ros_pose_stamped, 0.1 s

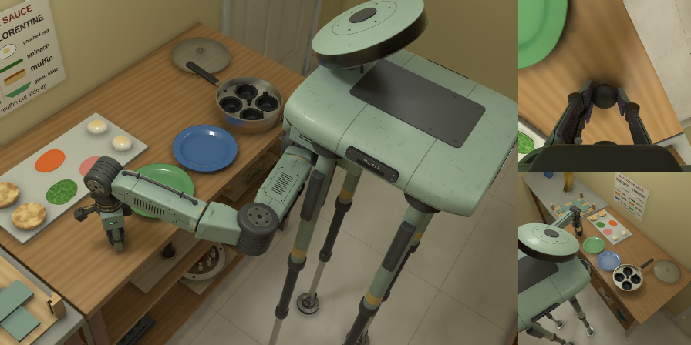R 478 478 28, 0 -1 -100, -82 58 0, 37. Base. Camera -202 970 1226, 33 -57 -75, -81 -58 9
pose: {position: {x: 0.4780, y: 0.4779, z: 0.0275}, orientation: {x: 0.460, y: -0.888, z: 0.001, w: 0.003}}
gripper: {position: 0.0374}
base: {forward: 0.0000, left: 0.0000, turn_left: 0.000}

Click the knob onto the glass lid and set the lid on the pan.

pose: {position: {x: 0.4781, y: 0.4781, z: 0.0648}, orientation: {x: 0.460, y: -0.888, z: 0.001, w: 0.002}}
gripper: {position: 0.0278}
base: {forward: -0.0002, left: 0.0001, turn_left: 0.000}
